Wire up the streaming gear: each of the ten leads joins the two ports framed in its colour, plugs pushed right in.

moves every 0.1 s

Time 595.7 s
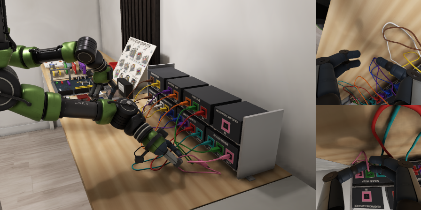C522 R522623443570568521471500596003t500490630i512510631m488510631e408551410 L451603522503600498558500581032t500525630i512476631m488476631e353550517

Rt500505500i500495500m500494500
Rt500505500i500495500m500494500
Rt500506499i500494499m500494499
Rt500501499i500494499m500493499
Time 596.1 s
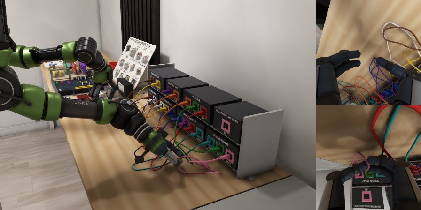C522 R522623443570568521471500596000t500492631i512506632m488506632e408551410 L451603522503600498558500581032t500525630i512476631m488476631e353550517

Rt500503498i500498499m500497498
Rt500507495i500496497m500495496
Rt500511493i500494496m500493495
Rt500512492i500492495m500491495
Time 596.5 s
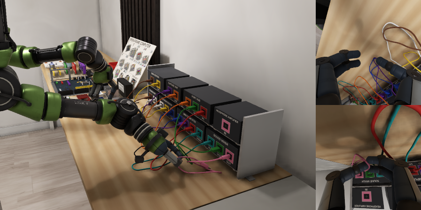C522 R522623443570568521471500596000t500493630i512504631m488505631e408551410 L451603522503600498558500581032t500525630i512476631m488476631e353550517

Rm500491495
hold
R499498500
R496492498
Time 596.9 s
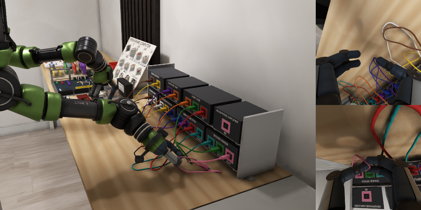C522 R522623443570568521471500596000t500494629i512503630m488505631e408551410 L451603522503600498558500581032t500525630i512476631m488476631e353550517

R492483497
R487472494
R483463492500502500500
R481463490500510502500
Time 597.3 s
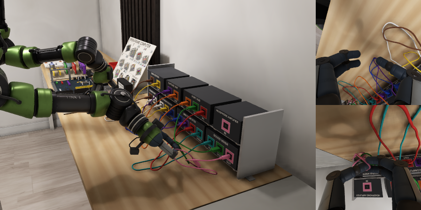C522 R518613441570569520472500596000t500494629i512503630m488505631e403550407 L451603522503600498558500581032t500525630i512476631m488476631e353550517

R481468489499520504500
R482478490500530507500
R483486491500536509500
R484493492501540510500
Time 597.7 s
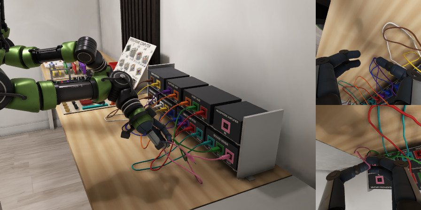C522 R512606437567574497506499600000t500494629i512503630m488505631e405550406 L451603522503600498558500581032t500525630i512476631m488476631e353550517

R485496492502541510500
R485499491509540506500
R485500489515537501500
R485502488521535496500
